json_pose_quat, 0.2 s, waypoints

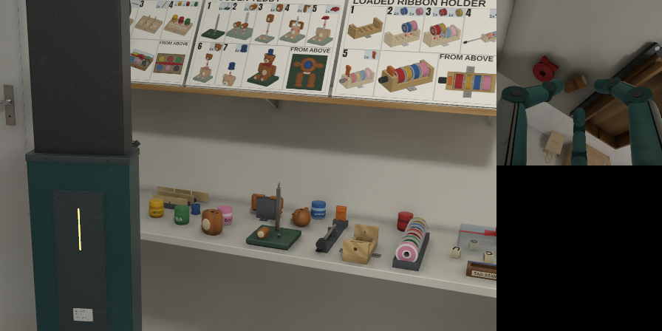R 453 116 69, 12 13 -98, -98 17 -10, 48, tips 0 -32 152, 28 16 153, -28 16 152. Base. Camera -1573 -461 641, 97 6 -24, 6 -100 2
{"arm": {"position": [0.453, 0.116, 0.069], "rotation": [0.087, -0.646, 0.758, 0.010], "gripper": 0.048, "thumb": [0.000, -0.032, 0.152], "index": [0.028, 0.016, 0.153], "middle": [-0.028, 0.016, 0.152]}, "base": [0.000, 0.000, 0.000]}

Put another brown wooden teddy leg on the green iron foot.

{"arm": {"position": [0.455, 0.122, 0.056], "rotation": [0.094, -0.660, 0.745, 0.017], "middle": [-0.028, 0.017, 0.152]}}
